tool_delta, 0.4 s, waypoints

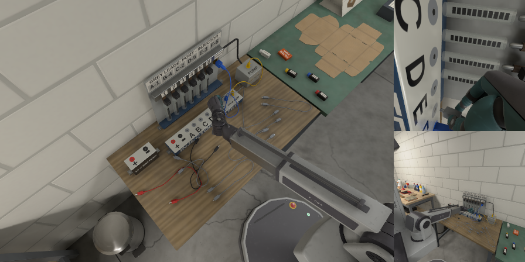R 109 1085 685, 54 53 66, -72 -11 68, 0, tips 18 43 122, 15 66 123, 7 33 71, -8 29 64, -17 31 56. Base. Camera 1949, -2 90 43, 100 2 0

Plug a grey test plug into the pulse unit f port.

R496500497500500500501t501521490i503479494m500500499r499500499l501500501 B500500500
